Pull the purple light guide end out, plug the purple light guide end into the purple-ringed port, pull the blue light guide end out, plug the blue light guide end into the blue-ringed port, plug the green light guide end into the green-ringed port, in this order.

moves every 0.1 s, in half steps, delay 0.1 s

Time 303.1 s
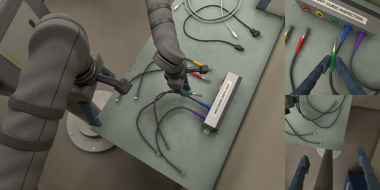C570 R464626296500600500479500402124e430585223 L534691326532594491471501404011e489613409

L555506530500540502500
L542522519500528500500
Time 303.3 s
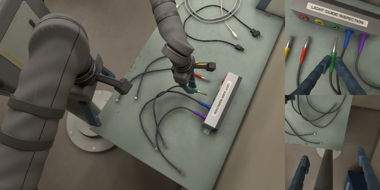C570 R464626296500600500479500402124e430585223 L539691328529595486458500409011e489614413

L531536509
L524534498
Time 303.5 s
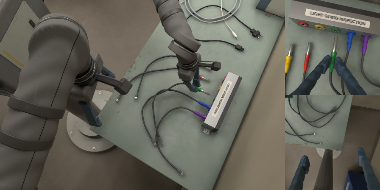C570 R464626296500600500479500402124e430585223 L543693330528595484451500413011e489615415

L521522493
hold
